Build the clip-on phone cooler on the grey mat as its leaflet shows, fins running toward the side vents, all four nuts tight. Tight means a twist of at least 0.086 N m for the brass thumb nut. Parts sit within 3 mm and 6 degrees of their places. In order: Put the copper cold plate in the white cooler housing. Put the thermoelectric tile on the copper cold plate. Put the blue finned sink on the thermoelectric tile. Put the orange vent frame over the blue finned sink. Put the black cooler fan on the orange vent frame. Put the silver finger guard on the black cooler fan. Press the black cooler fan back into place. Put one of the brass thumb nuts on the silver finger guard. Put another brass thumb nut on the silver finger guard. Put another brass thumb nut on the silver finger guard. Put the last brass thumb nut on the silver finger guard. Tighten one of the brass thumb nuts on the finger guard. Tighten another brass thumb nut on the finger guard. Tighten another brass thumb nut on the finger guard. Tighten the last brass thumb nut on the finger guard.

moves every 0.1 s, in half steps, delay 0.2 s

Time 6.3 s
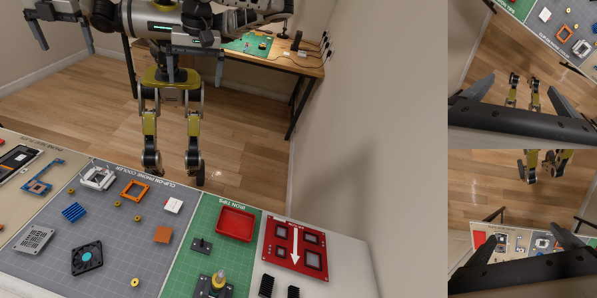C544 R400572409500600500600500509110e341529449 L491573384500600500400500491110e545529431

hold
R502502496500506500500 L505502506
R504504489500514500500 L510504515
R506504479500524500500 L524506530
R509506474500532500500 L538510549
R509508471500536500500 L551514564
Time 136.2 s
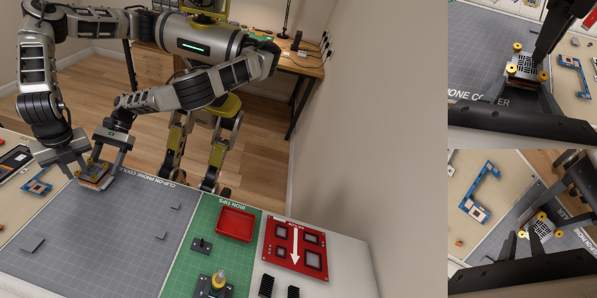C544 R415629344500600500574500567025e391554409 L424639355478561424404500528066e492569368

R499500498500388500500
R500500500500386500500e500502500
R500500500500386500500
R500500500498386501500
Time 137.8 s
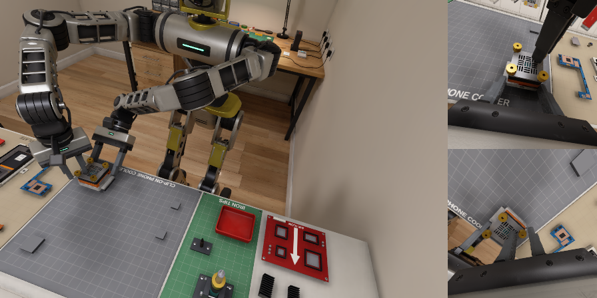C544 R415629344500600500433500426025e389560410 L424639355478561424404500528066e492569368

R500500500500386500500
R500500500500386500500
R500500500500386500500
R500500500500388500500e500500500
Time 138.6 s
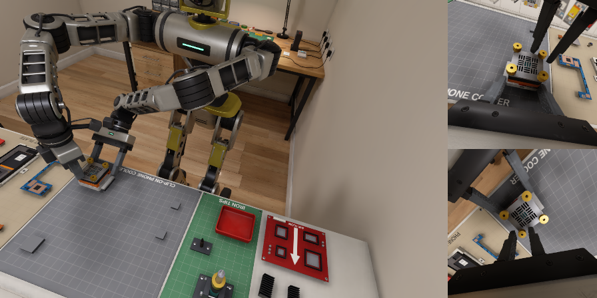C544 R415629344500600500581500441025e389562411 L424639355478561424404500528066e492568368

R500500500501492502500
R500500500501548502500
R500500500500590500500
R500500500500608500500e503488497
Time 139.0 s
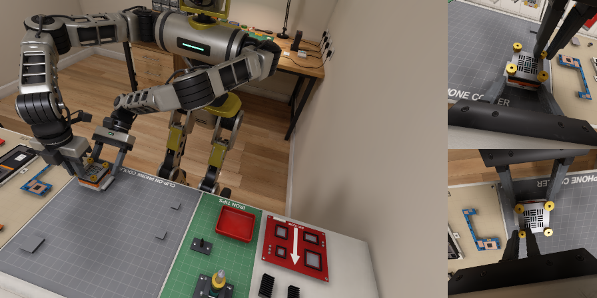C544 R415629344500600500599500485014e389563411 L424639355478561424404500528066e492568368

R500500500500612500500
R500500500500612500500
R500500500500612500500
R500500500500612500500
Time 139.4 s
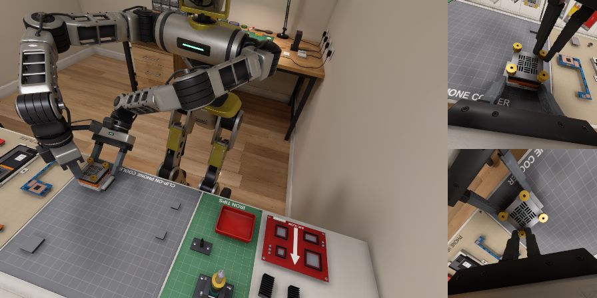C544 R415629344500600500570500429014e389561410 L424639355478561424404500528066e492569368

R500500500500610500500
R500500500500610500500
R500500500500612500500
R500500500500612500500
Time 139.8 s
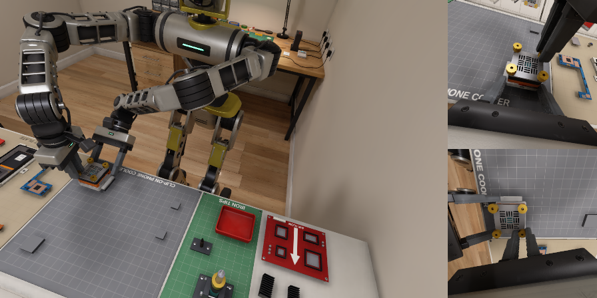C544 R415629344500600500495500400014e389561410 L424639355478561424404500528066e492568368

R500500500500612500500e503490497
R502500499500612500500
R502500499500612500500
R500500500500612500500
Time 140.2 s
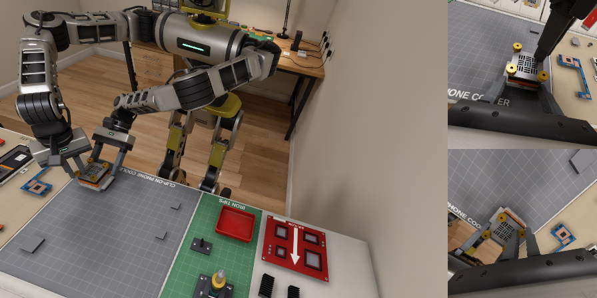C544 R415629344500600500418500443014e389560410 L424639355478561424404500528066e492569368

R500500500500610500500
R500500500500610500500
R500500500500612500500
R500500500500614500500e504484499
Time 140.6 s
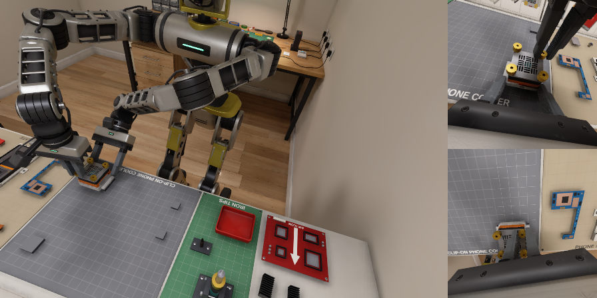C544 R415629344500600500401500511014e389559410 L424639355478561424404500527066e492569368

R500500500500612500500
R502500499500612500500
R502500499500606500500
R499500498500566500500
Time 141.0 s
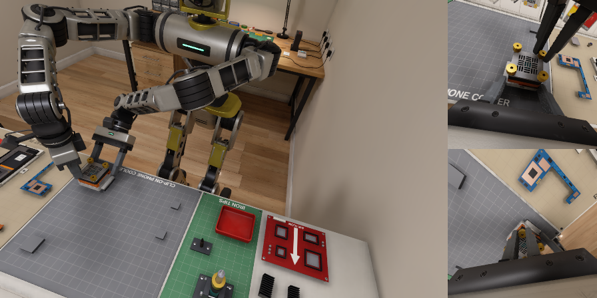C544 R415629344500600500449500586015e390556410 L424639355478561424404500528066e492569368

R499500498500526500500
hold
hold
R500500500500544500500
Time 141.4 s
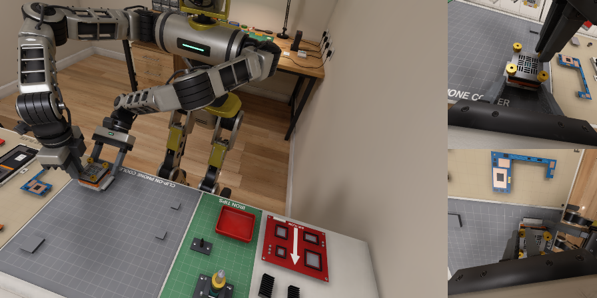C544 R415629344500600500496500600014e390556410 L424639355478561424404500528066e492569368

R500500500500588500500
R500500500500606500500
R500500500500602500500
R500500500500566500500
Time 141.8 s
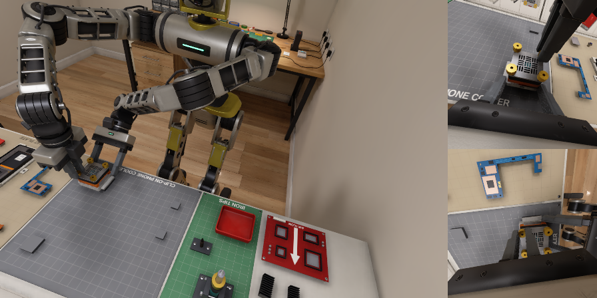C544 R415629344500600500526500596014e391555409 L424639355478561424404500528066e492568368

hold
hold
R500500500500500500500
hold
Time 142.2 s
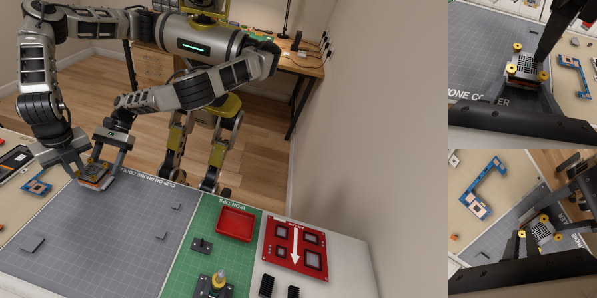C544 R415629344500600500568500573014e391554409 L424639355478561424404500528066e492569368

R500500500500498500511
R500500500500494500500
R500500500500484500500
R500500500500450500500
R498500501500416500500
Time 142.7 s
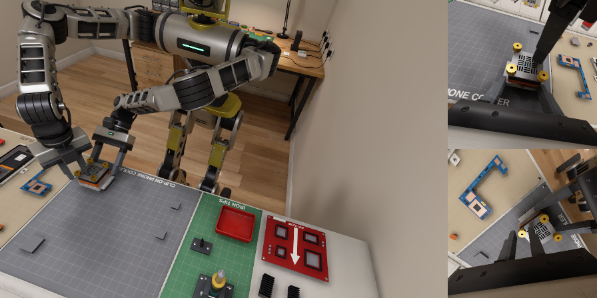C544 R415629344500600500567500574025e391554409 L424639355478561424404500528066e492569368

R498500501500400500500
R500500500500398500500
R502500499500398500500
R500500500500396500500e500500500
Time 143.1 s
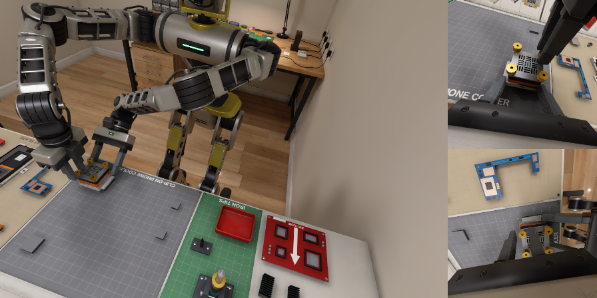C544 R415629344500600500512500599025e390556410 L424639355478561424404500528066e492569368

R500500500500396500500
R500500500500404500500
R500500500500440500500
R500500500500478500500
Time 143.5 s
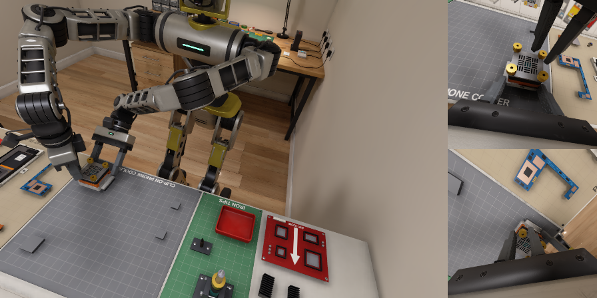C544 R415629344500600500448500585025e390557410 L424639355478561424404500528066e492569368

R500500500500496500500
R500500500500500500483
hold
hold
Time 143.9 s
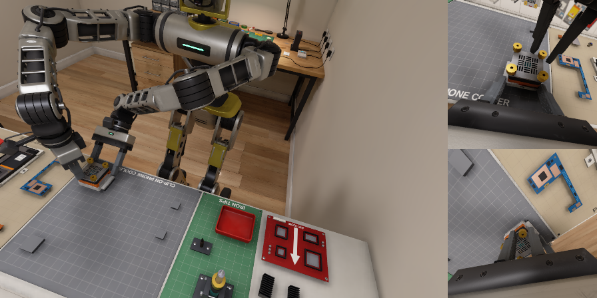C544 R415629344500600500427500568025e390557410 L424639355478561424404500528066e492569368

hold
R500500500500508500500
R500500500500544500500
R500500500500582500500
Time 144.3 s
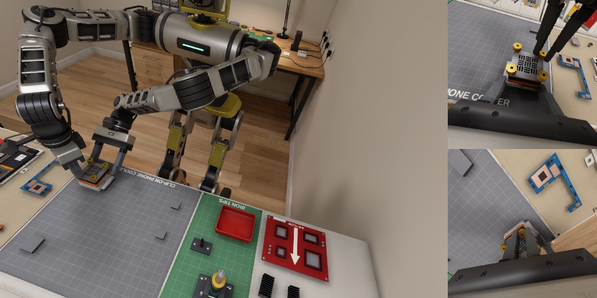C544 R415629344500600500427500569014e390557410 L424639355478561424404500528066e492569368

R500500500500602500500
R502500499500600500500
R502500499500566500500
hold
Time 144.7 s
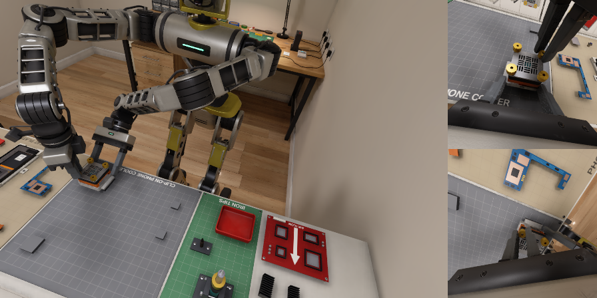C544 R415629344500600500477500597015e390557410 L424639355478561424404500528066e492568368

hold
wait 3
R499502498500502500500
hold
hold
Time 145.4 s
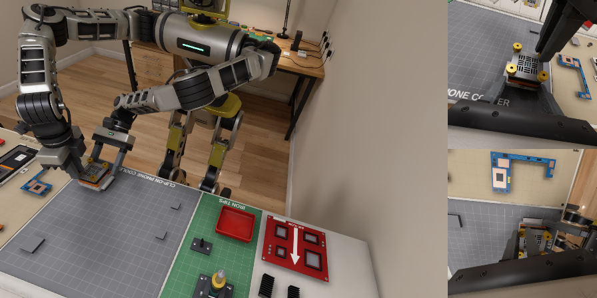C544 R415629344500600500496500600014e390556410 L424639355478561424404500528066e492569368

R499502498498544501500
R499502498498586501500
R500502500500604500500e504488499
R502502499499602498500
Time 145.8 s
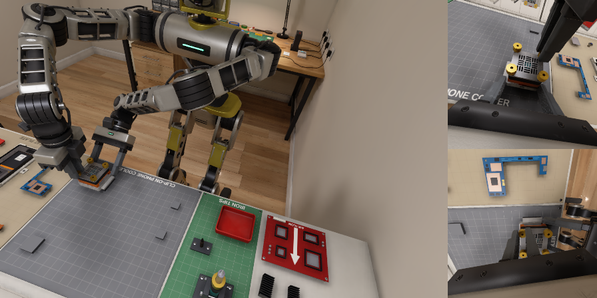C544 R415629344500600500518500598014e390556410 L424639355478561424404500528066e492569368

R500502500500566500500
R500502500500526500500
hold
hold
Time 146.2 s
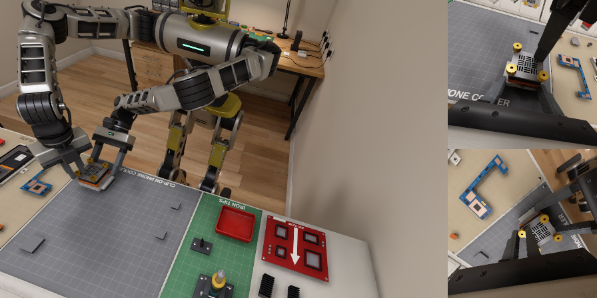C544 R415629344500600500568500574014e391554409 L424639355478561424404500528066e492569368

R500502500500494500511
R500502500500482500500
R500500500500450500500
R498498501500416500500
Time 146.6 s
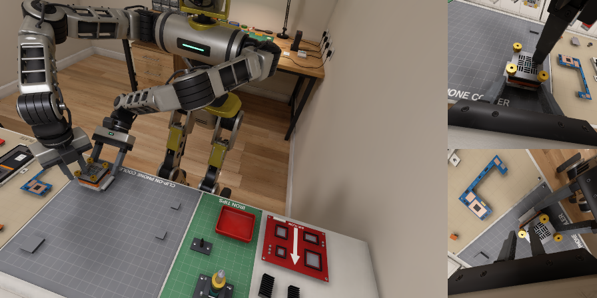C544 R415630344500600500566500575025e391554409 L424639355478561424404500528066e492569368

R498500501500400500500
R500500500500398500500
R500500500500398500500
R500500500500396500500
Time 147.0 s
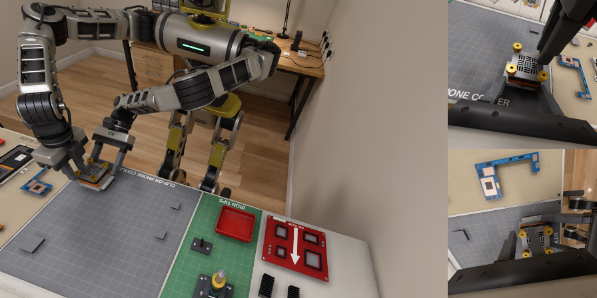C544 R415630344500600500512500599025e390556410 L424639355478561424404500528066e492569368

R500500500500396500500
R500500500500404500500
R499500498500440500500
R500500500500478500500e502496499
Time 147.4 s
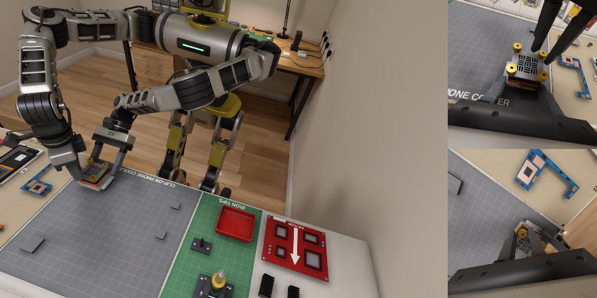C544 R415629344500600500440500580025e390558410 L424639355478561424404500528066e492569368

R502500499500496500500
R502500499500500500483
hold
hold
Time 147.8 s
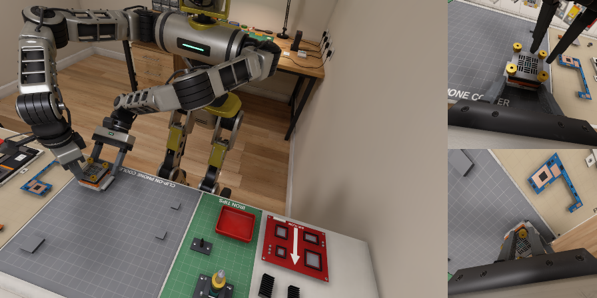C544 R415629344500600500427500568025e390558410 L424639355478561424404500528066e492569368

R500500500
R500500500500508500500
R500500500500544500500
R500500500500582500500
